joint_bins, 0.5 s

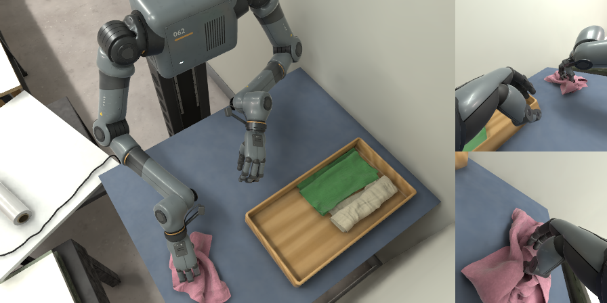R joints 6 29 -16 93 4 -57 42, 593 -341 820, 7 -1 -100, 95 -29 7, 37, tips 16 20 123, 26 73 125, 6 74 125, -15 74 121. L joints 12 29 -55 123 -3 -50 59, 465 -70 955, 17 -45 -88, -89 32 -33, 35, tips 17 -21 123, 26 -73 125, 6 -73 125, -15 -73 121. Torso joints 715. Base. Camera 863 -362 1938, -43 26 -87, 54 84 -1

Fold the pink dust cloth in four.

128 128 128 129 128 127 128 102 128 128 128 128 128 128 128 128 128 128 128 128 128 128 128 128 128 128 128 93 128 128 128 128 128 128 128 128 128 128 128 128 128 128 128 128
